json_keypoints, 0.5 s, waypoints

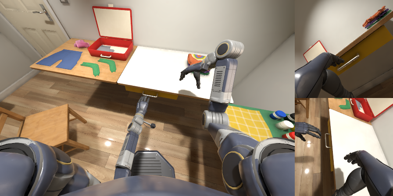R 521 -251 927, -13 -11 -98, 75 63 -17, 96, tips 15 -12 123, 22 106 124, 4 106 125, -13 107 121, -28 102 104. L 505 6 694, 64 -16 -75, -73 18 -66, 96, tips 16 14 122, 22 -101 126, 3 -106 126, -13 -105 122, -28 -104 103. Base. Head 0 54. Camera 105 -1 1351, 58 0 -81, 0 -100 0
{"right": {"points": [537.2, -238.2, 1044.8, 477.3, -288.1, 936.7, 564.7, -214.5, 916.6], "thumb": [14.9, -12.2, 123.0], "index": [21.5, 105.8, 124.1], "middle": [3.7, 105.9, 125.4], "ring": [-12.7, 106.5, 121.3], "little": [-27.8, 101.7, 103.7]}, "left": {"points": [427.7, 24.8, 784.5, 462.4, 15.9, 656.1, 546.9, -4.8, 732.8], "thumb": [15.6, 13.9, 122.4], "index": [21.5, -101.1, 125.7], "middle": [3.1, -105.9, 125.6], "ring": [-12.7, -105.4, 122.0], "little": [-28.4, -103.7, 102.7]}, "base": [0.0, 0.0, 0.000], "head": [0.001, 0.950]}

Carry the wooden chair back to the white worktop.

{"right": {"points": [551.3, -254.7, 1041.1, 491.4, -304.6, 932.9, 578.8, -231.0, 912.9], "thumb": [15.0, -12.2, 123.1], "index": [21.4, 106.0, 124.6], "middle": [3.7, 106.1, 125.4], "ring": [-12.6, 106.5, 121.1], "little": [-28.5, 104.6, 101.9]}, "left": {"points": [401.8, 43.6, 833.7, 421.3, 39.6, 701.9, 515.6, 22.9, 767.4], "thumb": [15.4, 12.2, 123.3], "index": [21.7, -105.9, 123.9], "middle": [3.5, -105.9, 125.5], "ring": [-12.7, -107.2, 121.2], "little": [-28.0, -104.8, 102.2]}, "base": [-0.2, 0.1, 0.000], "head": [0.003, 0.950]}
